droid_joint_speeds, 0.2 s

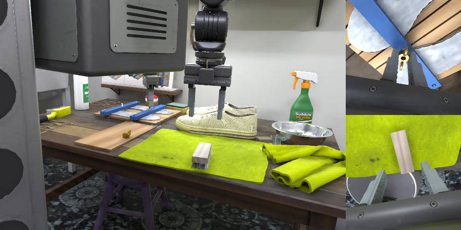R joints 106 5 -115 127 -62 -1 3, 367 -68 135, 0 0 -100, 43 -90 0, 60. L joints 90 34 -113 69 -67 8 91, 610 360 61, 2 -2 -100, 58 81 0, 17. Torso joints 424. Base. Camera -210 -432 291, 75 61 -24, 64 -77 4

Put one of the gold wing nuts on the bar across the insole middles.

[0.00, 0.00, 0.00, 0.00, 0.00, 0.00, 0.00, 0.46, 0.00, 0.09, 0.04, 0.13, 0.07, -0.09, 0.04, 1.00, 0.000, 0.000, 0.000, 0.00]
